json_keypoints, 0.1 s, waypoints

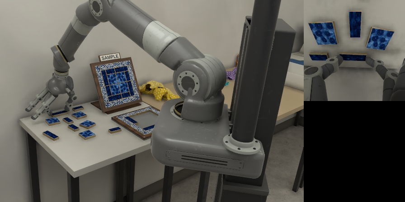R 669 -400 831, 17 -14 -97, 64 77 0, 60, tips 0 -42 176, 30 125 157, 0 41 178, -30 125 156. Base. Camera 53 917 1482, 14 -91 -39, -98 -17 6
{"arm": {"points": [648.5, -382.7, 947.8, 643.8, -430.3, 830.8, 695.1, -369.3, 831.0], "thumb": [0.0, -42.5, 175.8], "index": [30.3, 124.9, 156.8], "middle": [0.0, 40.5, 177.9], "ring": [-30.3, 125.2, 156.4]}, "base": [0.0, 0.0, 0.000]}

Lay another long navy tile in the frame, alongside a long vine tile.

{"arm": {"points": [648.2, -382.7, 947.6, 646.6, -426.6, 830.6, 691.7, -373.0, 830.8], "thumb": [0.0, -38.0, 175.9], "index": [30.3, 125.1, 156.9], "middle": [0.0, 36.1, 177.9], "ring": [-30.3, 126.0, 156.3]}, "base": [0.5, 0.0, 0.000]}
